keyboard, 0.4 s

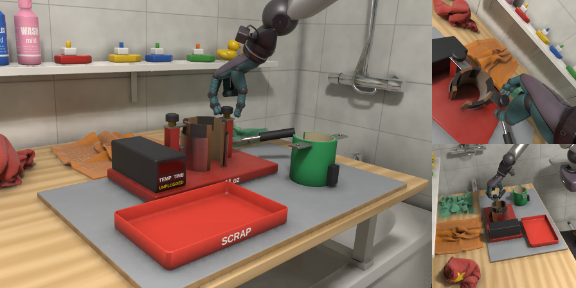R 34 170 928, 1 100 -1, -81 2 59, 36, tips 16 21 124, 24 73 126, 7 72 126, -10 41 65, -21 40 59. Camera 324, 1 26 96, 100 -4 0

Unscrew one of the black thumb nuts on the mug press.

> r1 w1 e41 ring 0 -1 1 little 0 -1 1
